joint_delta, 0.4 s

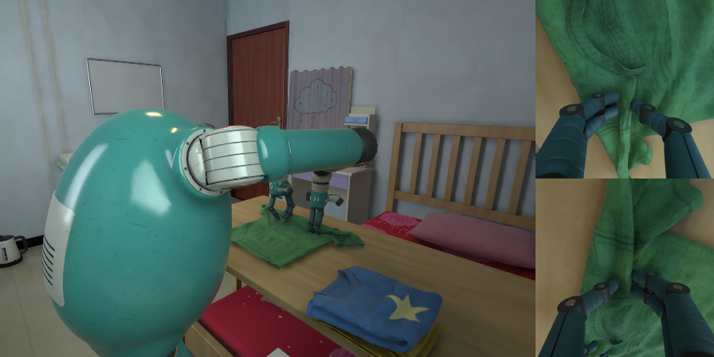R joints 99 36 -95 76 98 -66 -145, 539 -61 841, 2 5 -100, -91 -40 -4, 15, tips 0 -17 146, 12 16 147, -12 15 147. L joints 91 44 -85 82 90 -72 37, 533 114 841, 2 -5 -100, -95 33 -3, 16, tips 0 17 146, 12 -16 147, -12 -16 147. Torso joints 465. Base. Camera -276 -666 1273, 66 71 -24, 73 -68 1

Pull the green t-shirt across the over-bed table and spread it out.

R500496502491502497495485t500508500i500491500m500491500 L501496501491502498495485t500492500i500508500m500509500 B500500500
